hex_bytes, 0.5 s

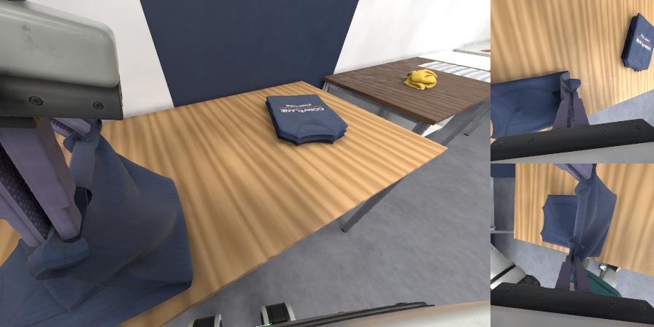R -178 148 68, -28 95 -16, 83 32 46, 8. L -279 150 229, 35 92 19, 80 -40 44, 7. Base. Head -8 45. Camera 409, 0 71 71, 100 0 0

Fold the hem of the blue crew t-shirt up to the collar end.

8288D97C17FF83E8ABF4C82B94F8927F27BA8B9F558008008DF800800
